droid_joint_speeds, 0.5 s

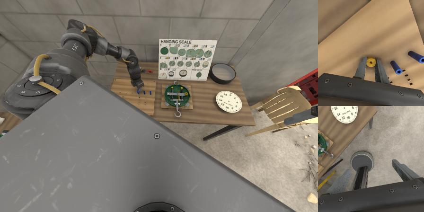R joints -32 146 36 127 -52 28 170, 422 -301 408, 0 0 -100, 0 -100 0, 110. L joints 74 55 -119 89 -48 -8 -72, 438 461 14, 0 0 -100, -26 -97 0, 23. Torso joints 897. Base. Head 34 63. Camera 102 36 724, 37 26 -89, 56 -83 0

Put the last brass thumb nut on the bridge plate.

[0.00, 0.00, 0.00, 0.00, 0.00, 0.00, 0.00, 0.00, 0.12, 0.07, 0.01, 0.13, -0.12, 0.00, 0.05, 1.00, 0.000, 0.000, 0.000, 0.000, 0.00, 0.00]
